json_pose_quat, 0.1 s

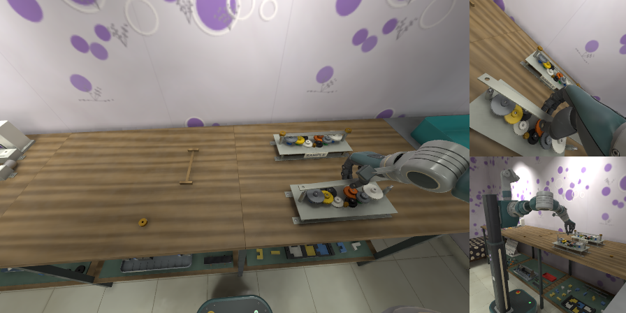R 402 -380 148, -1 -7 -100, 100 1 -1, 14, tips 15 31 125, 24 60 126, 7 60 125, -10 43 56, -22 42 51. Base. Camera 129 -11 590, 67 -5 -74, -7 -100 0
{"arm": {"position": [0.402, -0.380, 0.148], "rotation": [0.023, 0.703, 0.710, -0.027], "gripper": 0.014, "thumb": [0.015, 0.031, 0.125], "index": [0.024, 0.060, 0.126], "middle": [0.007, 0.060, 0.125], "ring": [-0.010, 0.043, 0.056], "little": [-0.022, 0.042, 0.051]}, "base": [0.000, 0.000, 0.000]}

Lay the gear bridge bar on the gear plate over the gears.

{"arm": {"position": [0.396, -0.393, 0.138], "rotation": [0.022, 0.707, 0.706, -0.031], "gripper": 0.000, "thumb": [0.016, 0.041, 0.122], "index": [0.023, 0.055, 0.123], "middle": [0.006, 0.056, 0.123]}}
